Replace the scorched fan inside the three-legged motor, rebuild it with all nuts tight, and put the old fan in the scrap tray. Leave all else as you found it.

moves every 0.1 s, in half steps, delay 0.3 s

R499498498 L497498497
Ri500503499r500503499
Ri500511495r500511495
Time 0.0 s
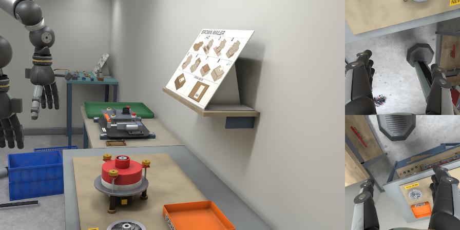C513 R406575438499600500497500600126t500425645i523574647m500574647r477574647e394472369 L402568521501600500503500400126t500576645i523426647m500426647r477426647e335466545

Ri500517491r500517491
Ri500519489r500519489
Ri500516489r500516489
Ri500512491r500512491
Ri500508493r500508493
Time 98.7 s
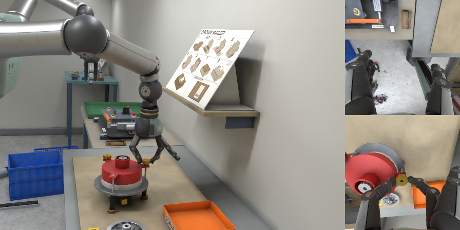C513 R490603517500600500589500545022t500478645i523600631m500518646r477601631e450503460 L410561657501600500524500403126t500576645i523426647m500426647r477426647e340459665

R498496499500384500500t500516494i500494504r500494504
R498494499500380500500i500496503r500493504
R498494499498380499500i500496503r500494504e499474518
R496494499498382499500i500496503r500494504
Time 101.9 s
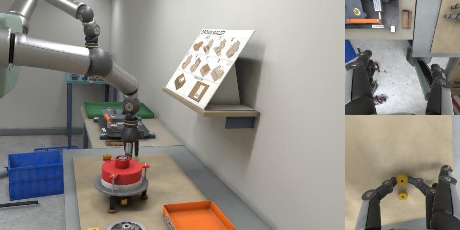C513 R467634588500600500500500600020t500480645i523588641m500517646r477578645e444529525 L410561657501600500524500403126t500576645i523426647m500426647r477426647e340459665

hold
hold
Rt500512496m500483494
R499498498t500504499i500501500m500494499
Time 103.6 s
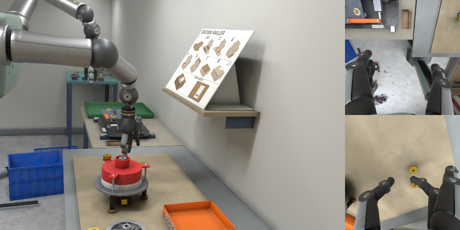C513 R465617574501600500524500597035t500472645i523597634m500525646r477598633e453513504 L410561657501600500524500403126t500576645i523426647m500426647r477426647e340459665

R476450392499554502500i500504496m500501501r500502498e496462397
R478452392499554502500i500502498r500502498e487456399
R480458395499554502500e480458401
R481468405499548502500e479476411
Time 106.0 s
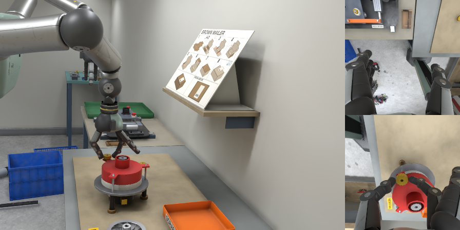C513 R456604523500600500590500544031t500475645i523602629m500524647r477599633e449501457 L410561657501600500524500403126t500576645i523426647m500426647r477426647e340459665

Rt500502500m500498500
R499498498501498498500t500505500m500495500
R499498498501496498500r500504496
R497498497500494500500t500505500m500495500
R499498498500494500500t500499500m500495500
R499500498500492500500t500503499m500495499
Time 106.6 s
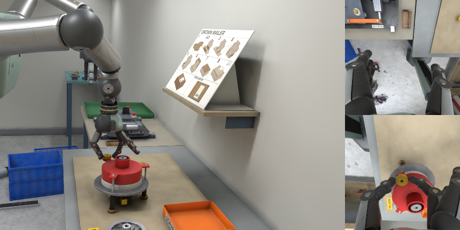C513 R456604523500600500589500545025t500478645i523602629m500520647r477598633e449501457 L410561657501600500524500403126t500576645i523426647m500426647r477426647e340459665

R499500498500486500500t500510496i500496503m500485494r500502498
R499498498500470500500t500518493i500494505m500477489r500499501
R496498499500450500500t500519493i500494505m500474488r500496503e500488508
R496498499500420500500t500519493i500494505r500495504
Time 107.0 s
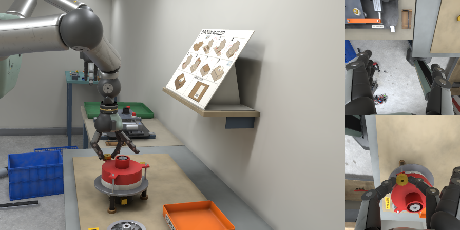C513 R456604523500600500586500552021t500479645i523602630m500518647r477598633e449501457 L410561657501600500524500403126t500576645i523426647m500426647r477426647e340459665

R496496499498398499500t500518493i500494505r500495504
R496496499498390499500i500493505m500474488r500494504e500482508
R496498499499388502500i500493504r500496502
R496496499499386502500i500494504r500497502e499480512
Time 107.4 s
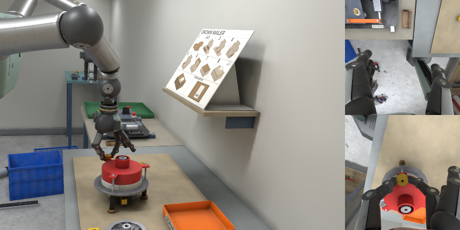C513 R455604523500600500545500590020t500480645i523594636m500518646r477593637e449499458 L410561657501600500524500403126t500576645i523426647m500426647r477426647e340459665

R497496497498384499500i500493504r500496502
R497498497498386499500i500493504r500495503
R497498497500386500500i500496502r500496502e497482510
R497496497500386500500i500497501r500496502
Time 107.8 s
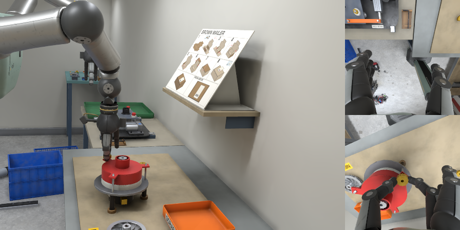C513 R455604524500600500473500596020t500480645i523587641m500518646r477589640e448495459 L410561657501600500524500403126t500576645i523426647m500426647r477426647e340459665

R495496495498388499500
R497498495498386499500i500497501r500497501e501502502
R497496495498384499500
R497496495498384499500i500497501r500497501
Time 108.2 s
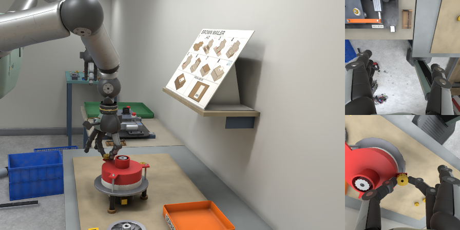C513 R455604524500600500409500543020t500480645i523581644m500518646r477583643e448491461 L410561657501600500524500403126t500576645i523426647m500426647r477426647e340459665

R497498495498388499500e501502502
R499496496500388500500
R500496494500386500500
R500498494500386500500e500500500
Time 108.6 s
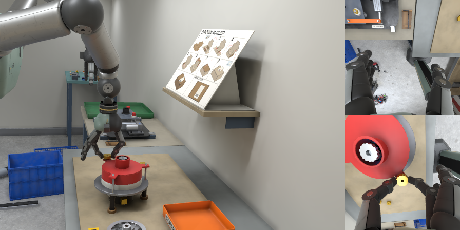C513 R455604524500600500409500458020t500480645i523578645m500517646r477580644e448491461 L410561657501600500524500403126t500576645i523426647m500426647r477426647e340459665

R499498496498394499500e503512497
R499496496498434499500
R499496496500478500500
R499498496
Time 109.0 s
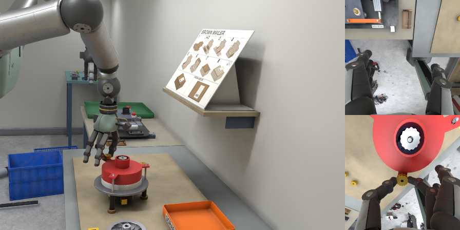C513 R455604523500600500471500404019t500480645i523577645m500517646r477579644e448492461 L410561657501600500524500403126t500576645i523426647m500426647r477426647e340459665

hold
Rt500514495m500480492r500499501
R499498496500506500500t500505499m500493498r500499500
R499498496500512500500t500499500m500501500r500500499
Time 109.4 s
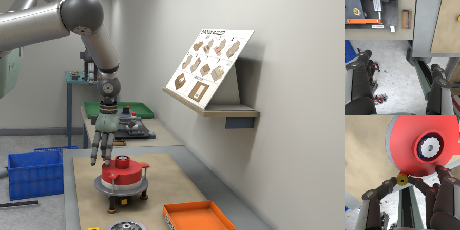C513 R455604523500600500491500400019t500480645i523577645m500517646r477579644e448492461 L410561657501600500524500403126t500576645i523426647m500426647r477426647e340459665

R499498496501522498500r500501500
R499498496501538498500m500501500r500501500
R499498498502570501500t500500499
R499498498502600501500t500498499i500502499m500503500r500501499
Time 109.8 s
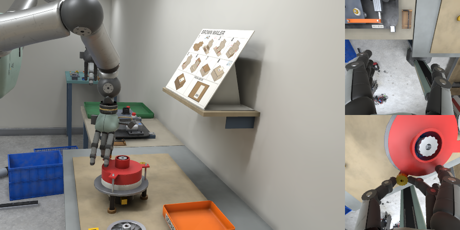C513 R455604523500600500482500402024t500477645i523577645m500519647r477579644e448492460 L410561657501600500524500403126t500576645i523426647m500426647r477426647e340459665

R499500498500614500500e503516497
R498500499500618500500
R498498501501618498500
R498498499501616498500i500511495m500501500r500510495e503514497
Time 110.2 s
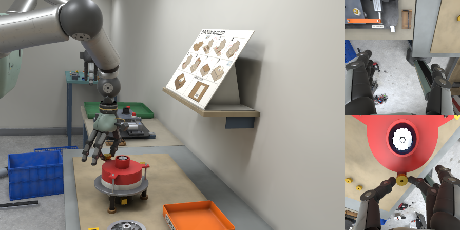C513 R455604523500600500425500434027t500476645i523578644m500521647r477580644e448496458 L410561657501600500524500403126t500576645i523426647m500426647r477426647e340459665

R498498499502618499500i500513493m500501500r500513493
R498500499502618501500i500516490r500516490
R498500499502618501500i500513491r500512491e502514501
R499498498500616500500i500510492r500509493
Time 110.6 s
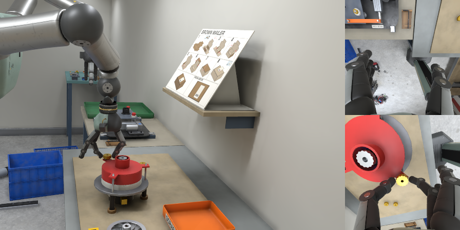C513 R455603523500600500401500517029t500475645i523587640m500522647r477588640e449499457 L410561657501600500524500403126t500576645i523426647m500426647r477426647e340459665

R499498498500616500500i500506495r500506495
R498500499500616500500e502510499
R501498498501618498500i500504496e501492504
R501498498501618498500e501494504
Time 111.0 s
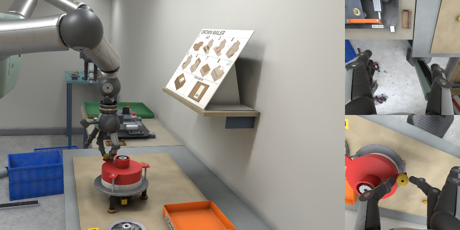C513 R455604524500600500460500592030t500475645i523599632m500523647r477601630e449503456 L410561657501600500524500403126t500576645i523426647m500426647r477426647e340459665

R499498498502616499500
R499500498502620499500i500502498e500500500
R499500498502620501500e500488508
R499498498502610501500
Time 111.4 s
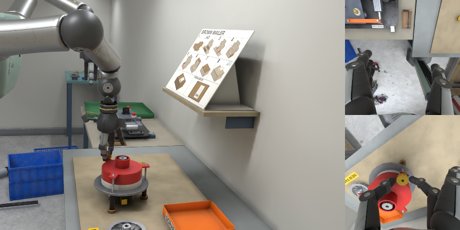C513 R455604523500600500546500589030t500475645i523600632m500523647r477602629e449503456 L410561657501600500524500403126t500576645i523426647m500426647r477426647e340459665

R499498498500568500500
R499498498500524500500
R498498499i500503498
hold
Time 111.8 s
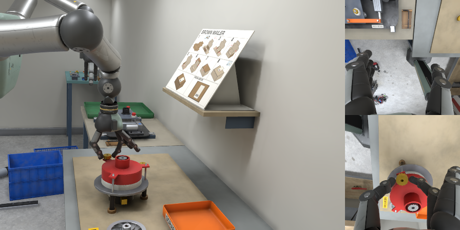C513 R456604523500600500589500545030t500475645i523599633m500523647r477602629e449502456 L410561657501600500524500403126t500576645i523426647m500426647r477426647e340459665

Rt500501500i500504496m500498500
R497500497500496500500t500504500m500495500
R496500499500490500500m500495500
R498500499500482500500t500504500m500495500
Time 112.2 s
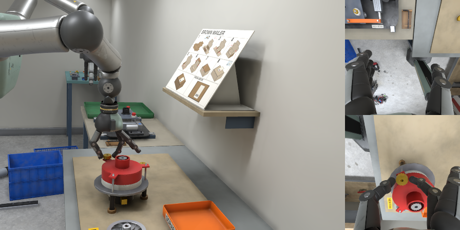C513 R456603523500600500590500543029t500475645i523601631m500522647r477602629e449502456 L410561657501600500524500403126t500576645i523426647m500426647r477426647e340459665

R498500499500470500500t500504501m500499500
R498500499500436500500t500502499i500499501m500494498e500488506
R498498499500400500500t500508497i500496503m500485494r500496504
R498498499500386500500t500514494i500494505m500476489r500494505
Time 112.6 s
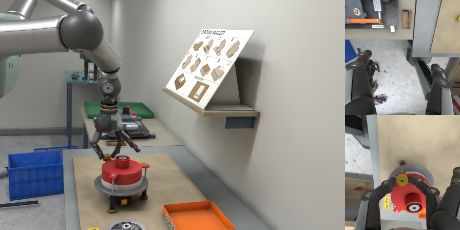C513 R455604524500600500579500561023t500478645i523603629m500519647r477602629e449502457 L410561657501600500524500403126t500576645i523426647m500426647r477426647e340459665

R497498497500382500500t500515494i500494505m500476489r500494505e498482506
R497498497500382500500t500516494i500494505r500494505
R497498497498382499500i500494505r500494505
R497496497498382499500i500493505r500493505e499480512
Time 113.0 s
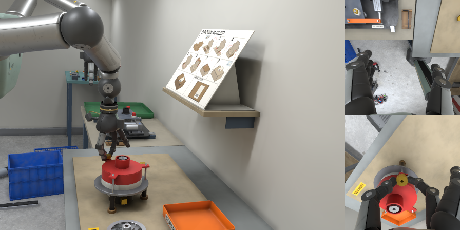C513 R455604524500600500517500599020t500479644i523598633m500517646r477597634e449499458 L410561657501600500524500403126t500576645i523426647m500426647r477426647e340459665

R497496497500380500500i500493504
R497498497500382500500i500493504e497480510
R497498497498384499500i500493504r500496502
R497496497498380499500i500493504r500496502
